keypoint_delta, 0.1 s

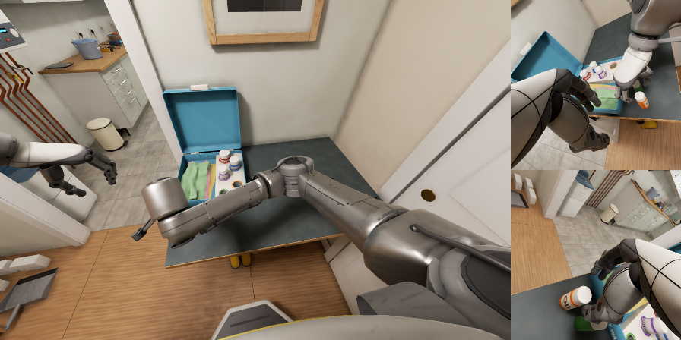R -272 508 285, 6 99 8, -77 0 64, 54, tips 13 16 134, 26 86 135, 7 86 135, -11 44 71. L -414 347 278, 0 100 0, -71 0 -71, 48, tips 13 -19 134, 25 -83 135, 7 -83 135, -11 -83 131. Base. Head -12 46. Camera 631, 0 72 70, 100 0 0

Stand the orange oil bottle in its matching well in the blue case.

R501504500503500497496500502t500500500i500500500m500500500r500500500 L500500500t500500500m500500500r500500500 B500500500
